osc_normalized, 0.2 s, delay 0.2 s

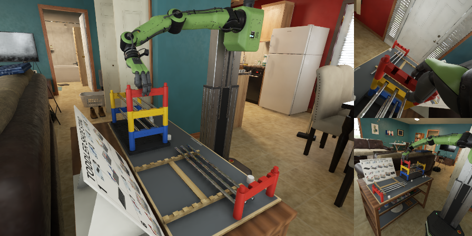R 258 -741 279, 6 -1 -100, 100 6 6, 35, tips 15 22 124, 24 71 126, 6 72 126, -10 40 66. Base. Camera 991 -970 441, -83 44 -34, 46 89 3

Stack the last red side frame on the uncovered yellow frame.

[0.044, 0.007, 0.127, 0.064, 0.011, -0.007, 0.27, 0.000, 0.000, 0.000, 0.000, 0.000, 0.000, 0.000, 0.000, 0.000, 0.000, 0.000, 0.000, 0.000, 0.000, 0.000]
